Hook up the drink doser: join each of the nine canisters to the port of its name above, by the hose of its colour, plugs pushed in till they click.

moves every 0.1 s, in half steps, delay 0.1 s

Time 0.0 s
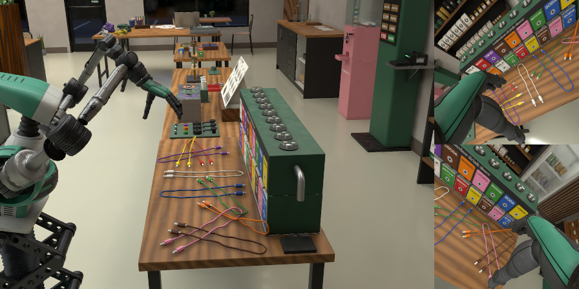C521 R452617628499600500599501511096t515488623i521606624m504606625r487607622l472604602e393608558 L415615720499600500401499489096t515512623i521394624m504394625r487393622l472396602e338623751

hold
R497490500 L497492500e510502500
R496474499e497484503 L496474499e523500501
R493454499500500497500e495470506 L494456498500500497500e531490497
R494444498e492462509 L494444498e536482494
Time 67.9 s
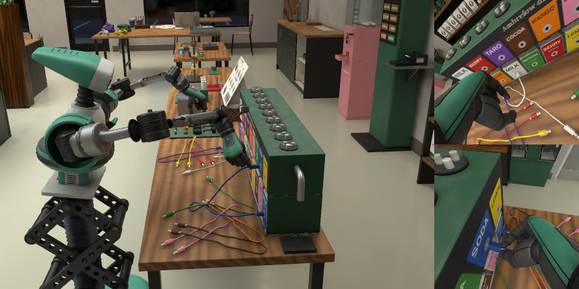C521 R529669635554583513494519402000t512539624i516556627m507545563r490542556l478542551e450615592 L477654747500600500403500478013t515473624i515433626m506457574r490459566l478460559e386631787

R524498502
R523496506
R517500511
R517502511
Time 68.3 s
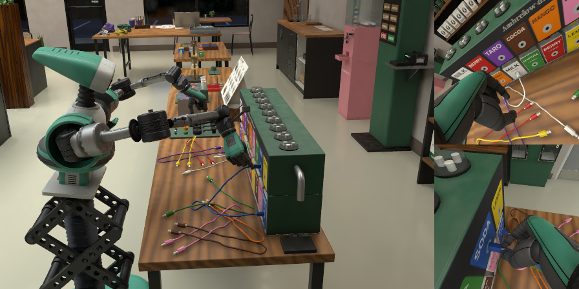C521 R530668634554583513494519402000t511540624i516557627m507545563r490542556l478542551e450614593 L478654747500600500403500478013t515473624i515433626m506457574r490459566l478460559e387631787

R516504508
hold
hold
R505502504t506521491i505473488r500501500l500500501
R496500499500500500500t505508496i503487494m500499505r500500503l501498502
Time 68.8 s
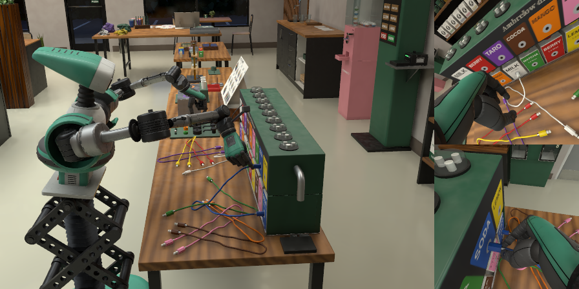C521 R530668634554583513494519402000t511540624i516557627m507545563r490542556l478542551e450614592 L478654747500600500403500478013t515473624i515433626m506457574r490459566l478460559e386631787

R496500499t504493500i500504498m500497507r500498508l500499504
R494496501t503488501i499510499m500499506l501498505
R494484498t503487501i498512499m500500503r500499504
R491476495t501491501m500500502r500500502l500500502
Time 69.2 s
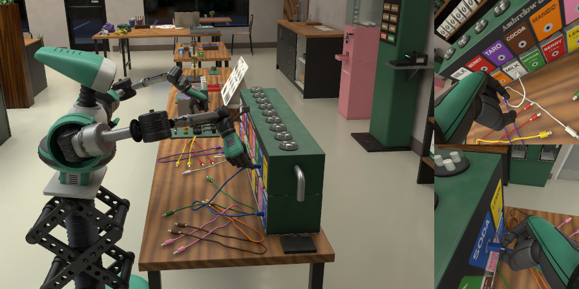C521 R530668635554583513494519402006t515532624i516562625m507543570r490540563l478540556e450613591 L479655748499600500403499477013t515473624i515433626m506457574r490459566l478460559e387631787

R491468492t500497500i499503500m500500502r500500502l500500502
R487466494m500500502
R474468494m500500502r500500502
R458476494m500500502l500500502
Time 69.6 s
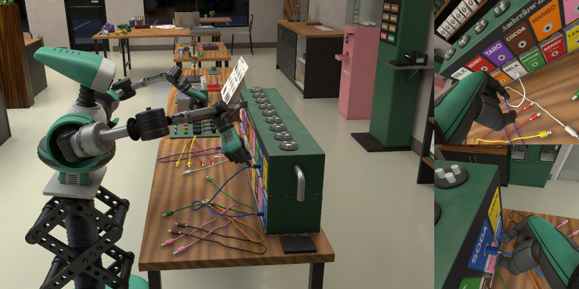C521 R527662633554583513494519402014t515526624i515568625m507543572r490540565l478540558e448610588 L479655748500600500403499478013t515473624i515433626m506457574r490459566l478460559e386631787

R450494495i500499500m499500502
R453510497e489490475
R470512499l501500500
Rm500501501
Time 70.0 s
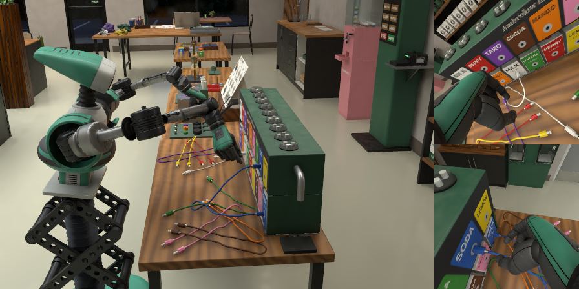C521 R518661632555583513494519402014t515526624i515567625m506543574r490540566l478540560e446608583 L479654748500600500403499478013t515473624i515433626m506457574r490459566l478460559e386631787

hold
hold
hold
B500503500
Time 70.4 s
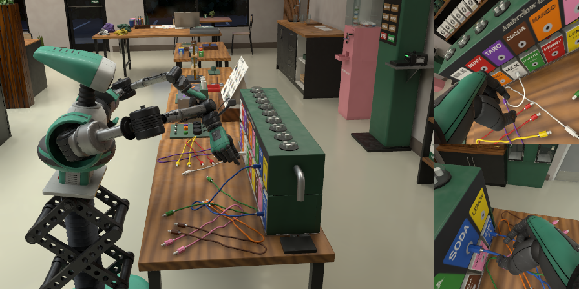C521 R518662632554583513494519402014t515526624i515567625m506544574r490540566l479540559e446608583 L479655748499600500403499478013t515473624i515433626m506457574r490459566l478460559e386631787

B500510500
B500521500
B501532500
B501542500
